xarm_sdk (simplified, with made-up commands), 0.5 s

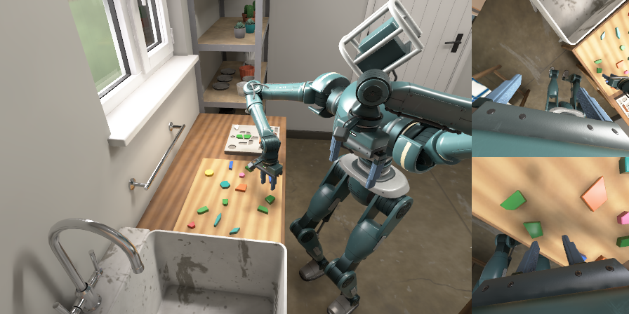R 348 -173 72, -1 -1 -100, 26 -97 0, 46. L 381 240 451, 0 0 -100, 0 -100 0, 110. Base. Camera 867 614 887, -35 -74 -58, -90 44 -3
right.set_servo_cartesian([348.2, -173.4, 71.7, 179.8, 0.7, 15.1])
right.set_gripper_position(354)
left.set_servo_cartesian([381.0, 239.5, 451.4, -180.0, 0.0, 0.0])
left.set_gripper_position(850)
base.move(0.0, 0.0, 0.0)

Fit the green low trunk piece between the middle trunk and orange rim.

right.set_servo_cartesian([359.7, -134.6, 60.7, 180.0, 0.1, 19.2])
left.set_servo_cartesian([380.7, 239.4, 451.3, -180.0, 0.0, 0.0])
